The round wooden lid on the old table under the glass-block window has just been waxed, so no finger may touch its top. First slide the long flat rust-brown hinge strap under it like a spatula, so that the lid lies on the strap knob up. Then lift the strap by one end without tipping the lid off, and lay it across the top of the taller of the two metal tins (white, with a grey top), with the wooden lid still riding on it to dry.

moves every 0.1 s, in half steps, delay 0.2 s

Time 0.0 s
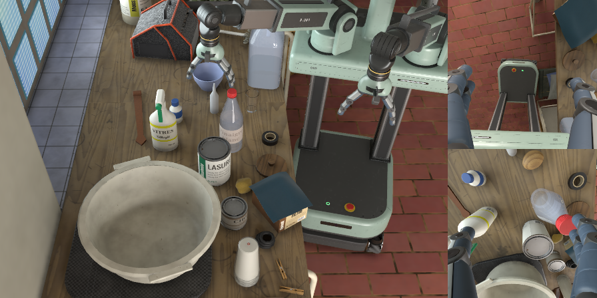C547 R490785603500600500598500478126t500425646i512574647m488574647e511732615 L606767539500600500402500522126t500575645i512426647m488426647e619716558

R502498500 L502498500
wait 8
R498498500t500501500i500499500m500499500
R491500506500504500500t500512500i500488500m500488500
R478504513500508500500
R461508526500516500500t500511499i500489499m500489499
R445512535500522500500t500507499i500490499m500490499
R426518546500530500500t500506500i500489500m500489500
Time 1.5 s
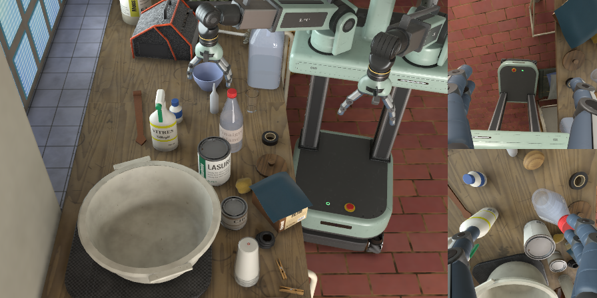C547 R488786604500600500597500476109t500436646i512563647m488563647e508732616 L606767539500600500402500522126t500575645i512426647m488426647e619716558

R416524552500534500500t500506500i500488500m500488500
R409530558500538502500t500506500i500488499m500488499
R407534559499538502500t500507500i500488495m500488495
R409540558499538502500t500508500i500488489m500488489
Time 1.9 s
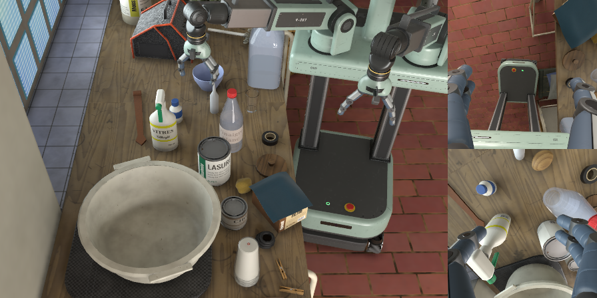C547 R476789611501600500592499460089t500444646i512550647m488550647e496735623 L606767539500600500402500522126t500575645i512426647m488426647e619716558

R410544556497540503500t500509500i500487486m500487486
R412550553497540503500t500509496i500489489m500489489
R413554549495542503500t500509492i500497494m500497494
R414558547495542505500t500509489i500497498m500497498
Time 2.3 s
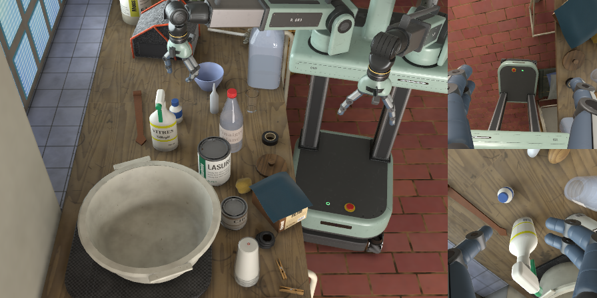C547 R460796621500600498580499440063t500453646i512533634m488533634e482741631 L606767539500600500402500522126t500575645i512426647m488426647e619716558

R415560542493544506500t500512487
R416562536492544508500t500510495i500497499m500497499
R417564530492544510500t500506502i500493497m500493497
R418566525491546512500t500496503i500500499m500500499
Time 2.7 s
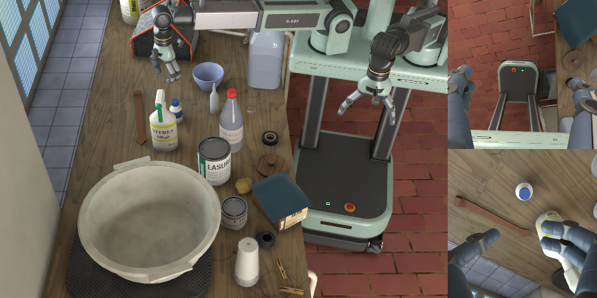C547 R445806629497600495563498422045t500467633i512529631m488529631e471749638 L606767539500600500402500522126t500575645i512426647m488426647e619716558

R421568520491546512500t500499496i500501500m500501500
R422570516489546515500t500501494
R422572510490546517500t500500498i500500501m500500501
R423574505490546521500t500506499i500494499m500494499
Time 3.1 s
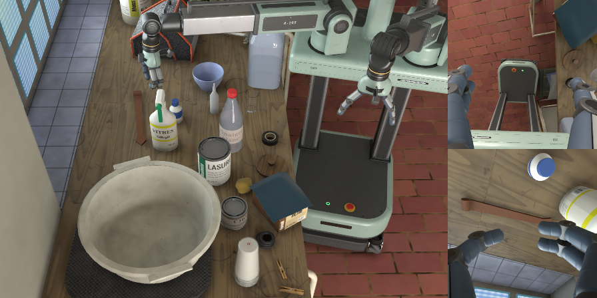C547 R431818633489599492541497409042t500468632i512527630m488527630e462760643 L606767539500600500402500522126t500575645i512426647m488426647e619716558

R427574505491544523500t500501500i500501501m500501501
R433580503493542522500t500501499
R439584502493538522500
R453584501495530522500
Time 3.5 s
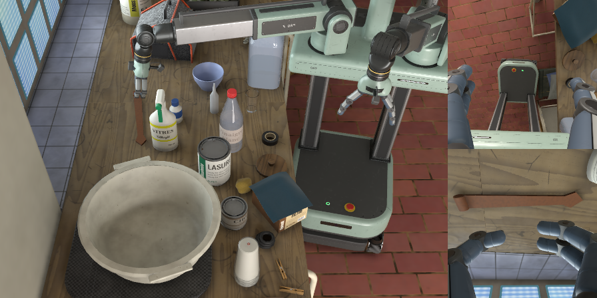C547 R418831634476597491516495401037t500471630i512526630m488526630e457772644 L606767539500600500402500522126t500575645i512426647m488426647e619716558

R469578499496520519500
R485562499497510515500
R496544499498504511500
R500522498
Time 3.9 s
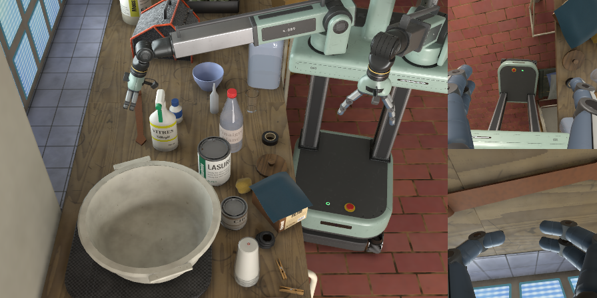C547 R410845634464593493500493400041t500470630i512528631m488528631e457785643 L606767539500600500402500522126t500575645i512426647m488426647e619716558

hold
hold
R502498500
hold
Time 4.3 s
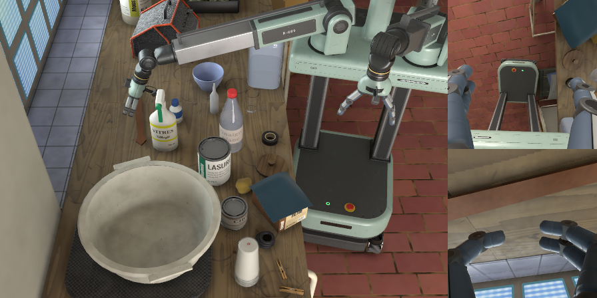C547 R409849634461592493500492400041t500470630i512528631m488528631e458789643 L606767539500600500402500522126t500575645i512426647m488426647e619716558

hold
hold
hold
R502494500
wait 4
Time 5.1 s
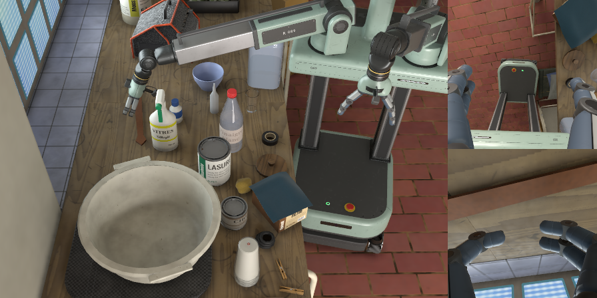C547 R409849634461592493500492400041t500470630i512528631m488528631e458789643 L606767539500600500402500522126t500575645i512426647m488426647e619716558

R501512498
R501528498
R503538495
R503540495
R505534497500500498500
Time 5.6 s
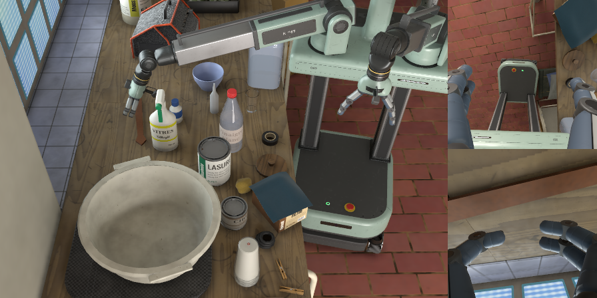C547 R409852634461592493500492400041t500470630i512528631m488528631e458792643 L606767539500600500402500522126t500575645i512426647m488426647e619716558

R508524500501500496500
R513512505502502491500
R518504508502504489500
R523500511501506487500
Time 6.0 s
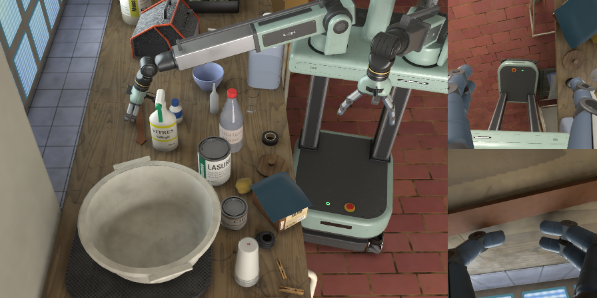C547 R410858634462592493500492400041t500470630i512528631m488528631e457796642 L606767539500600500402500522126t500575645i512426647m488426647e619716558

R524500515501508487500
R527500518503512485500
R530500522502514483500
R532498523502516481500
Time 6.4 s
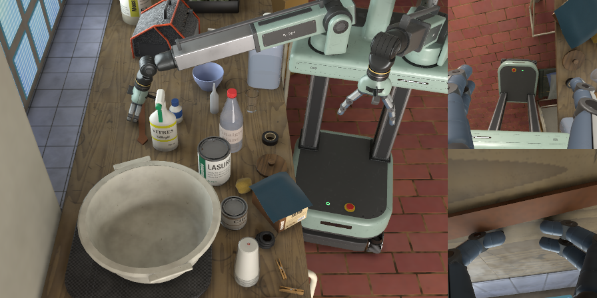C547 R414858635469595495495493400041t500471630i512529631m488528631e457795643 L606767539500600500402500522126t500575645i512426647m488426647e619716558

R535498525502516481500
R535498525502516481500
R535498525502514481500
R534498523500514482500i500500499
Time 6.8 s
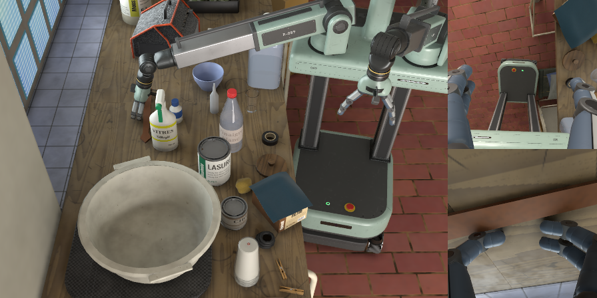C547 R419858640479598499486495401041t500471630i512529631m488528631e457793645 L606767539500600500402500522126t500575645i512426647m488426647e619716558

R529496520500512484500
R522492513499510488500
R512484509
R505474505501500496500
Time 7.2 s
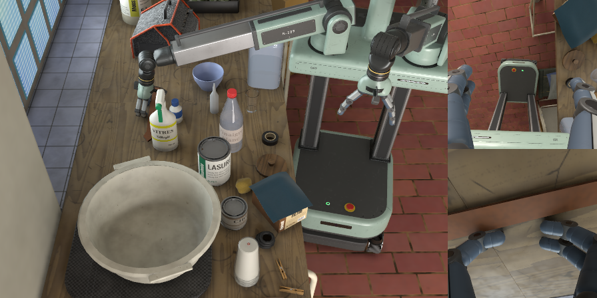C547 R424858643489599500478498402041t500470630i512529630m488528631e456792647 L606767539500600500402500522126t500575645i512426647m488426647e619716558

R503468503501494498500i500500501
R504472501501478498500
R506482501501462498500
R509488502501444498500
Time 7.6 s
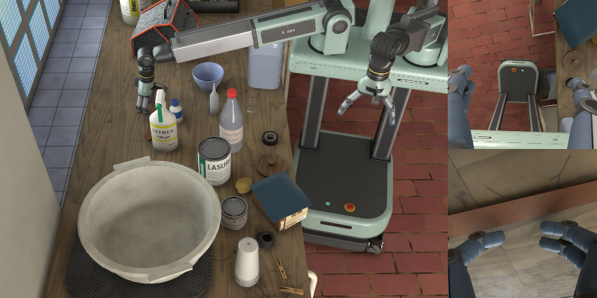C547 R425855644491600500478498402041t500470630i512529630m488528631e456789648 L606767539500600500402500522126t500575645i512426647m488426647e619716558

R511492502501432498500
R513492501501426498500
R513492501501424496500
R513492501501424496500
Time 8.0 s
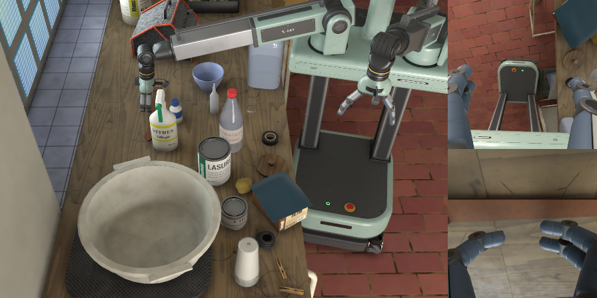C547 R427853645493600499510499401041t500470630i512529631m488528631e456788649 L606767539500600500402500522126t500575645i512426647m488426647e619716558

R513494501501424496500
R513494501501424496500
R513494501503424495500
R513494501503424497500
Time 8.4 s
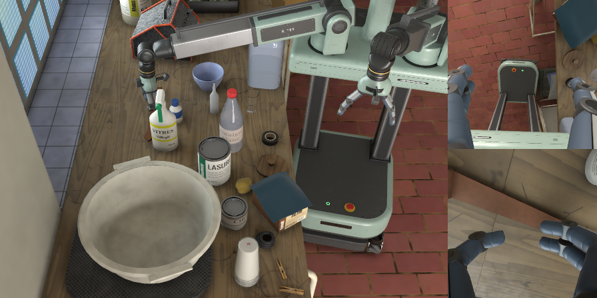C547 R429852645496600497551499414041t500470630i512529631m488528631e456787650 L606767539500600500402500522126t500575645i512426647m488426647e619716558

R513494501503424497500
R513494501501422496500
R513492501501424496500
R513492501501428496500
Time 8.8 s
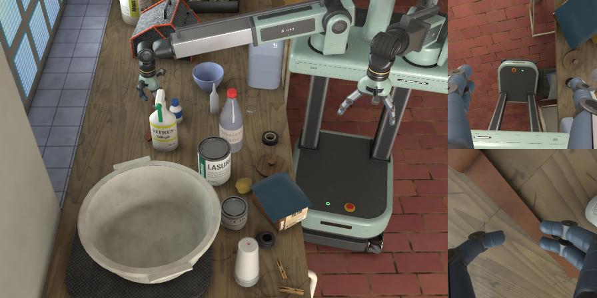C547 R431852645500600498583499444041t500470630i512529631m488528631e456787650 L606767539500600500402500522126t500575645i512426647m488426647e619716558

R511494502501436498500
R510494500501450498500
R506496501501464498500
R504496501502478500500
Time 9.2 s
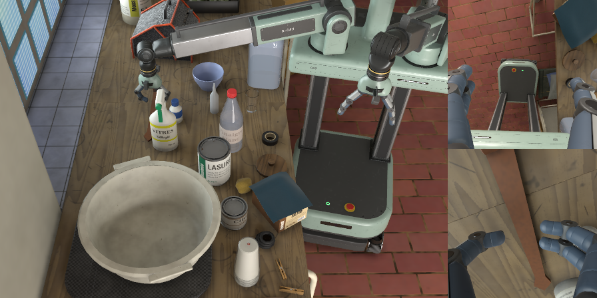C547 R432851646503600499598497481041t500470630i512529631m488528631e456786649 L606767539500600500402500522126t500575645i512426647m488426647e619716558

hold
hold
R502498500500500500500
hold
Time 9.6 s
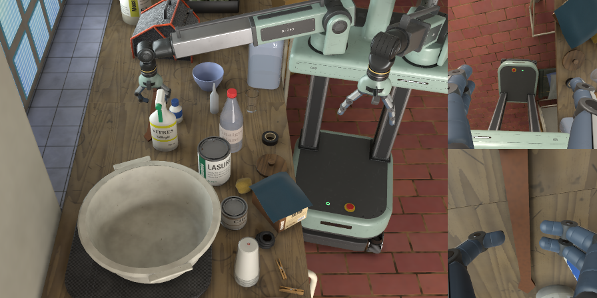C547 R433851646503600500600497494041t500470630i512529631m488528631e456786649 L606767539500600500402500522126t500575645i512426647m488426647e619716558

hold
R501496487499498502500
R501498479499496506500
R501508477
R501520485501498506500
R500530492
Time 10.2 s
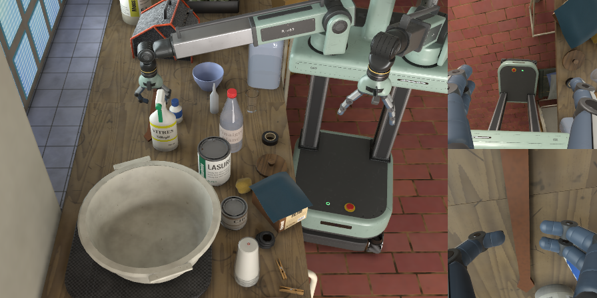C547 R433851644502600500600498495041t500470630i512529631m488528631e457786647 L606767539500600500402500522126t500575645i512426647m488426647e619716558

R501534496
R501530498
R501524498
R502518500
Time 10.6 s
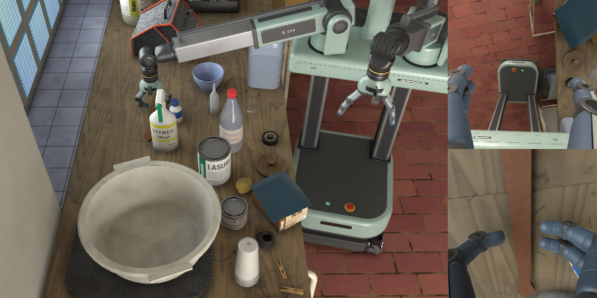C547 R433856643500600500600500496041t500470630i512529631m488528631e458791646 L606767539500600500402500522126t500575645i512426647m488426647e619716558

R502514500
hold
hold
hold
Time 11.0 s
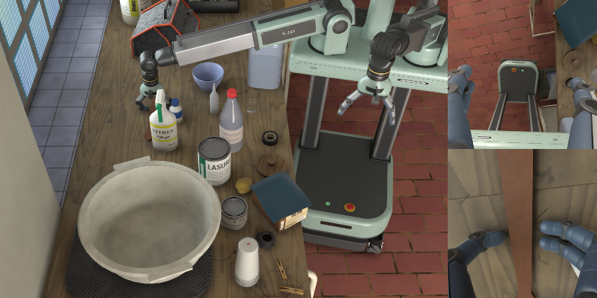C547 R433860642500600500600500496041t500470630i512529631m488528631e457793646 L606767539500600500402500522126t500575645i512426647m488426647e619716558

Rt500505500i500495500m500495500
hold
Rt500505500
Rt500498500i500495500m500495500
R502500500i500495500m500500501
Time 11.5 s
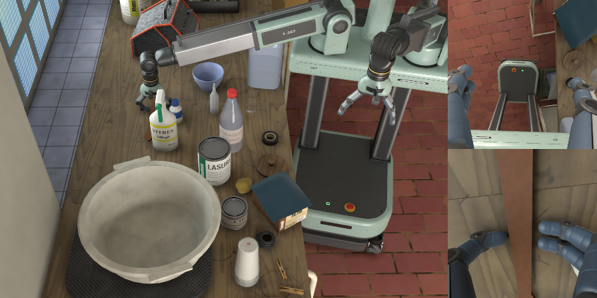C547 R433860642500600500600500496034t500473630i512525630m488525630e457793646 L606767539500600500402500522126t500575645i512426647m488426647e619716558

Rt500498500i500500501
Rt500507498i500497499m500496499
Rt500514494i500493496m500491496
Rt500518491i500488494m500487494
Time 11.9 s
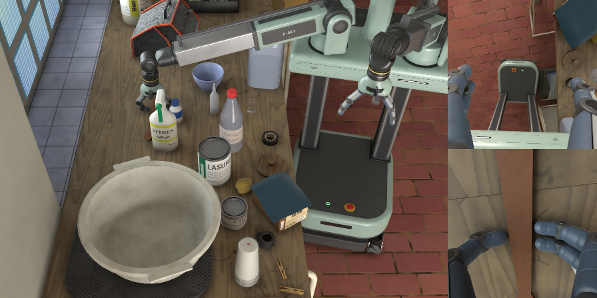C547 R433860642500600500600500496034t500472629i512522630m488523630e458793646 L606767539500600500402500522126t500575645i512426647m488426647e619716558

Rt500515493
Rt500516493i500486495m500486495
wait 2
R500494500t500517492m500486494
R500486500
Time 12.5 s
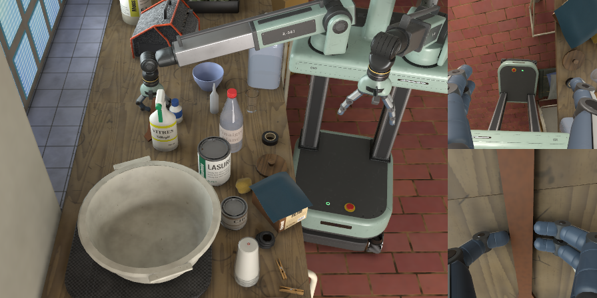C547 R433860642499600500600501496029t500475629i512521630m488522630e458793646 L606767539500600500402500522126t500575645i512426647m488426647e619716558

R500476500
R500466500
R502462500
R502462500
R502470500
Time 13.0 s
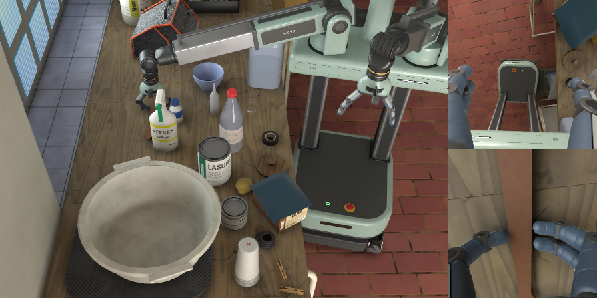C547 R433857643500600500600500496029t500475631i512520630m488521630e458790646 L606767539500600500402500522126t500575645i512426647m488426647e619716558

hold
Rt500518489
hold
hold
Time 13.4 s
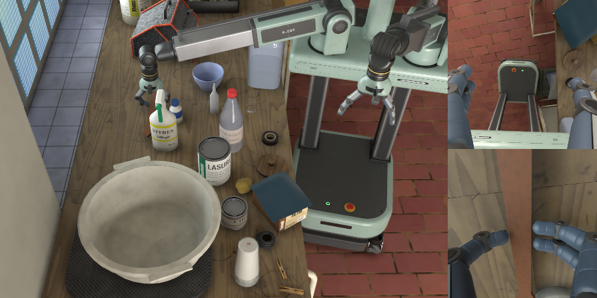C547 R433853643500600500600500496029t500475631i512520630m488521630e458787646 L606767539500600500402500522126t500575645i512426647m488426647e619716558

R502480500 Lt500488500i500512500m500512500
R504464499500504500500
R510440498500510500500 Lt500489500i500511500m500511500
R516424498500518500500 Lt500493499i500510499m500510499
R524410498500528500500 Lt500494500i500511500m500511500
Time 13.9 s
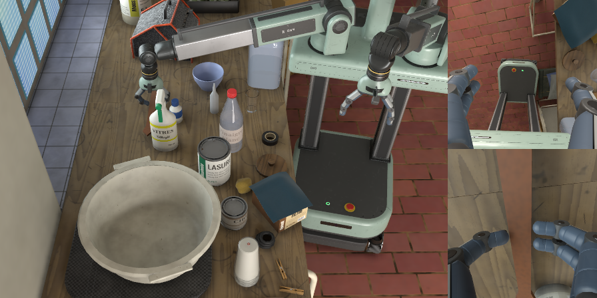C547 R433850643500600500600500495029t500475631i512520630m488521630e458784646 L606767539500600500402500522110t500564646i512437647m488437647e619716558

R533402499500538500500 Lt500494500i500511500m500511500
R538400497500544500500 Lt500494500i500512500m500512500
R542402496500546500500 L502500500t500493500i500511500m500511500
R548406493500548500500t500518488i500488495m500488495 L502504500502500501500t500492500i500505500m500505500
